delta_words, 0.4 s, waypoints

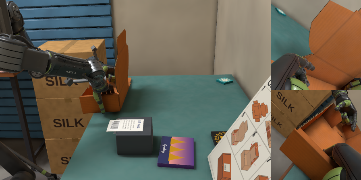R -156 495 1030, 12 99 0, -4 0 100, 26, tips 15 28 124, 21 71 125, 4 66 125, -13 66 121, -28 68 109. L -145 446 1263, 1 18 -98, -100 0 -1, 62, tips 18 5 124, 15 -99 126, 7 -44 74, -10 -40 66, -21 -39 60. Base. Camera 1297, -2 38 93, 100 5 0

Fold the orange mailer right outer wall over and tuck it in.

R right 0 cw 1 tipright 1 close 1t500500500i500499500m500500500r500499500l500499500 L down 3 near 1 tipright 1 close 5t487495500i500500500l500500500 B500500500
